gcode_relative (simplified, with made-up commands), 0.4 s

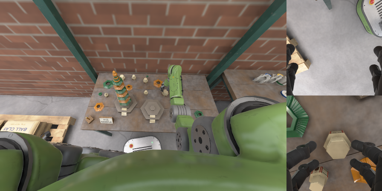R 531 -297 79, 0 0 -100, 47 88 0, 57, tips 18 -36 147, 18 36 147, -18 36 147, -18 -36 147. L 167 503 189, 1 0 -100, -59 -81 0, 126, tips 18 74 147, 18 -74 147, -18 -74 147, -18 74 147. Base. Camera 96 -10 829, 48 -7 -87, -15 -99 0

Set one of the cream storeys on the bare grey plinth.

T1 G91 G1 X6.1 Y4.5 Z-43.8 A-0.1 B-0.3 C3.2 S48.7
T1 M100 (thumb) 0.0 6.4 0.0
T1 M100 (index) 0.0 -6.3 0.0
T1 M100 (middle) 0.0 -6.3 0.0
T1 M100 (ring) 0.0 6.3 0.0
